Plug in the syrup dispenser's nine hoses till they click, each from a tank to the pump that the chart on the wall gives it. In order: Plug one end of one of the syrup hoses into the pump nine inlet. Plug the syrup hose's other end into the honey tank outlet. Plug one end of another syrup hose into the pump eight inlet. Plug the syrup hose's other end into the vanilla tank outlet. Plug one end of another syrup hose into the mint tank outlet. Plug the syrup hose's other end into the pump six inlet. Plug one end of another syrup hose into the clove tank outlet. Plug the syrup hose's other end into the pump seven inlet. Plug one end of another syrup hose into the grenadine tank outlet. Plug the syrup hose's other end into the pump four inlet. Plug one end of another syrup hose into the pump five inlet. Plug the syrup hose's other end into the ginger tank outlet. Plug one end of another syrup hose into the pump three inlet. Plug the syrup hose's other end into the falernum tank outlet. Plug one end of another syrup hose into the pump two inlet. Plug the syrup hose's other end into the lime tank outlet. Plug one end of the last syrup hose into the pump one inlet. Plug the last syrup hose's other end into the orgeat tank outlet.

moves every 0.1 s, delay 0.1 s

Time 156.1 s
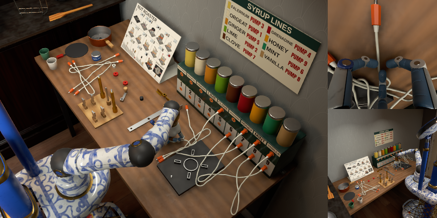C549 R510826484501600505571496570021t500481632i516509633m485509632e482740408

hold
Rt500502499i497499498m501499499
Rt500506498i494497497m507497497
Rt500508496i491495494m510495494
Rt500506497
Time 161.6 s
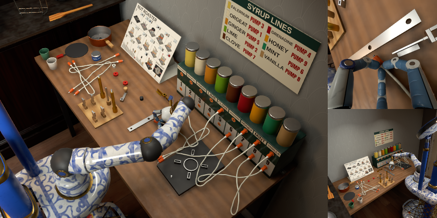C549 R495823511448582524574557465008t500485631i510504633m490504633e488758425

hold
Rm505499497
Rt500501500
R499498499t500502499i493497496m507498496
R498491494500503500500t500505497i489495492m511496492
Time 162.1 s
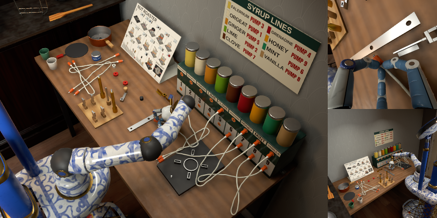C549 R495822511448582524574557465008t500485632i510504633m490504633e488758425

R497483487500506500500t500507496i487494490m513494490
R496473480500509500500i486493489m514494489
R495468477500511501500t500506497i485493489m515493489
R495466476500511501500t500504499i484494489m516495489e490481462
R497465475500512501500i484494488m517495488e489486461
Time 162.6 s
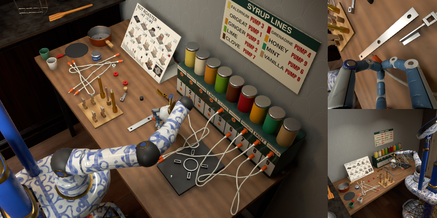C549 R493811503452582531569557456003t500491628i509502633m491501633e485749412

R500466474500515501500t500505498i483494487m518494487e486484461
R504467473500518501500t500506497i482493485m519494485e483487459
R508467473500522501500i481493485m519493485e480487460
R511468473500524501500t500507497i480492484m520493484e476483463
R512470474500524500500t500507496i479492483m521492483e476487466
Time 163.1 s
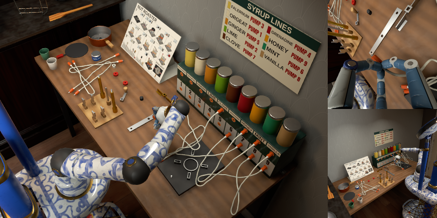C549 R495792489464582545551557436002t500491629i509502634m491501634e477740390

R513470473500525500500t500508495i479491482m522492482e474486468
R514470473500525501500t500509494i478491480m522491480e472483473
R516471474500526501500i477491479m523491479e474487477
R523476477500526500500t500510494i477490479e478488484
R530482481499526500500e482484494
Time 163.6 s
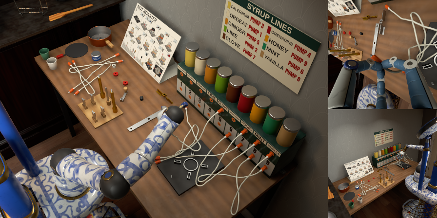C549 R503776475489582557515558420001t500492629i509501634m491501634e462732374

R535489486499525500500e488483502
R538495490500523499500e493485507
R541497491500523499500
R540497491499523500500m524490479
R540497491499521499500
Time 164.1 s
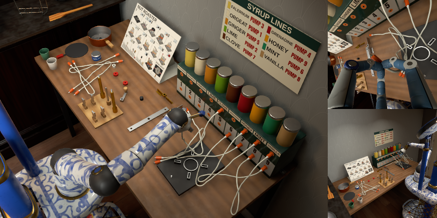C549 R524770467516582555477558422001t500492629i509502634m491501634e456724375

R539498493499518499500
R532502497500516499500i476490479
R527507502499516499500
R527513509499514499500
R531520516499512499500t500510493i476490478
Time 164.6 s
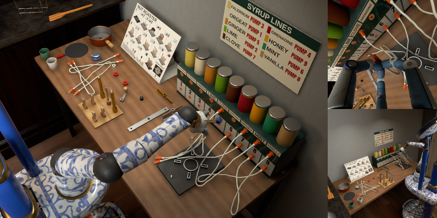C549 R543770464533582546451557434001t500492630i509501635m491501635e459720384

R534524518499511499500
R535525519499511498500
R533524518500510498500
R531522518500509498500
R525518515500508498500
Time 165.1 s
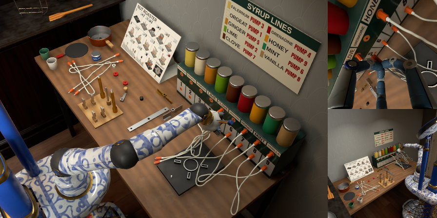C549 R562782473542582538438557446001t500492630i509501635m491501635e471725399

R518512512500505499500
R509507507499502499500
Rm524490478
R499500501500500499500
hold
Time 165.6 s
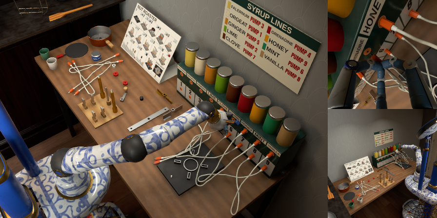C549 R570788478546582535434558451001t500492630i509501635m491501635e476730407

R501500501
R505499503498499501500
R507499505498498503500
R507500506499498502500
R507499505
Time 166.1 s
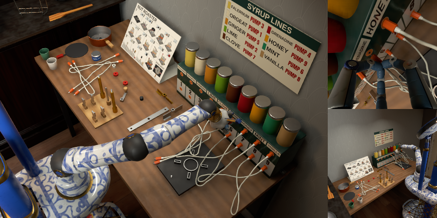C549 R572788479544583534434556449001t500492630i509501635m491501635e478733410

R507500505
R507501507
R509501508
R510501509500500500500
R507502508
